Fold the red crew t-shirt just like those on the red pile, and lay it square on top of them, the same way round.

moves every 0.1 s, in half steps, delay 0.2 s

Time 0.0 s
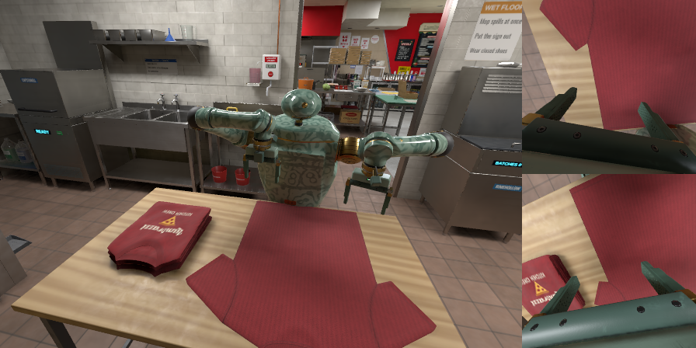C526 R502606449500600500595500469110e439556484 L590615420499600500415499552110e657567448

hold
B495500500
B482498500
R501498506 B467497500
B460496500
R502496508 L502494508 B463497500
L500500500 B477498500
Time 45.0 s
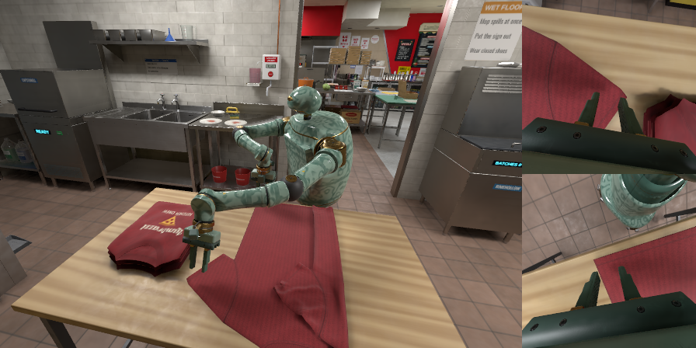C526 R504658507500600500595500470034e473597571 L450657388487592464406500534034e528603429

R498524503500506500500 L492524494496508502500
L496514495
R502504501 L498504499500502500500
R502500501
L502496501
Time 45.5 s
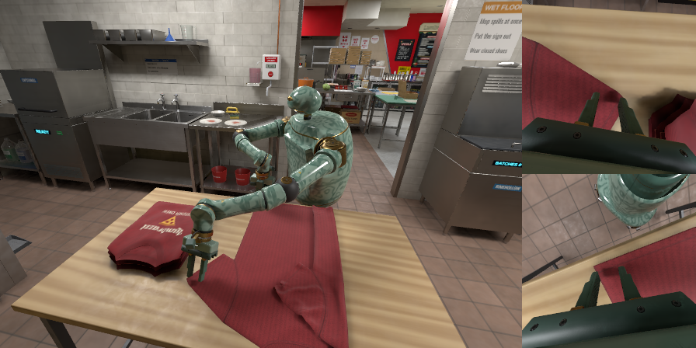C526 R503664507500600500594500465034e473603572 L448664386484591463408500540034e525607432

hold
hold
R500504500 L502504501
R501510498 L501510503
R501516498 L501518503
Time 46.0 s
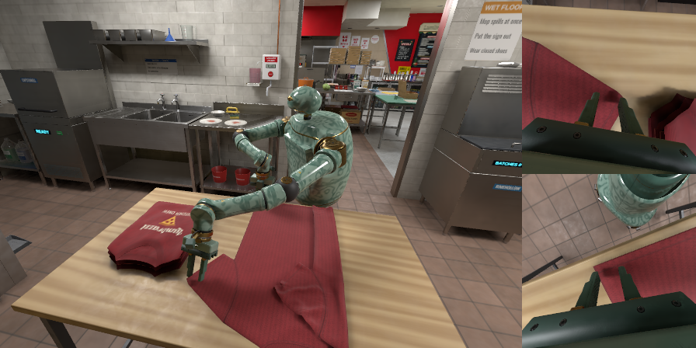C526 R503665507500600500594500465034e473603572 L448663386484591463408500540034e525606432

R501516498 L502518501
R501516498 L502516501
R503514499 L502514501
hold
L502512501
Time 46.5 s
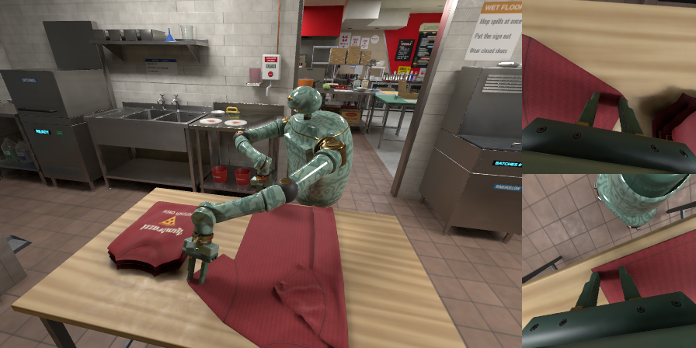C526 R503669507500600500594500465034e473605571 L448667387483591463408500540034e524608433

R498500499
hold
hold
hold
R498500499
hold
hold
R498500499
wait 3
R498502499 L502508501
R499504497500500500490 L502504501501500498490
R502504497500500500490 L503504499501500498490
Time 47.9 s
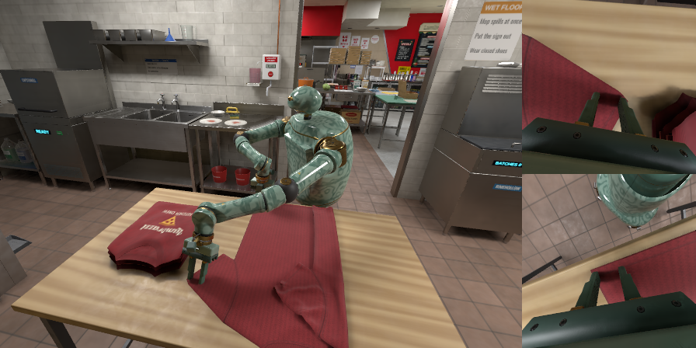C526 R503669507500600500594500465034e473606571 L448667387483591462408499540034e524608433

R506502499 L507504497499500497497
R506502499500500500497 L509504497
R508504498500500500490 L509504497500500500490
R508504498500500500490 L509504497
R508502498500500500496 L509504497501500498497
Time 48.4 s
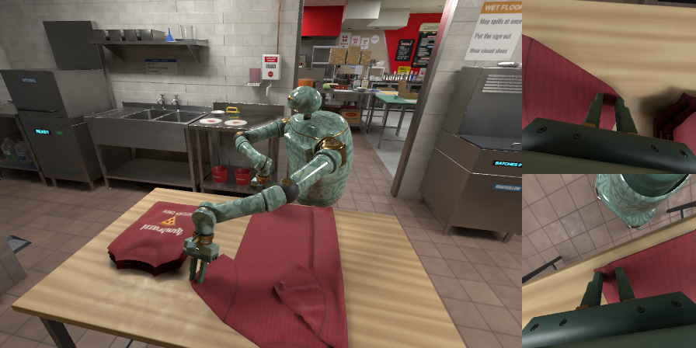C526 R504670506500600500594500465015e474606571 L448667386483591462408500540015e525608433

R508502498 L509504497
R508504498500500500496 L509504497501500498494
R509504497 L509504497500500500494
R509502497 L509504497
L507504497
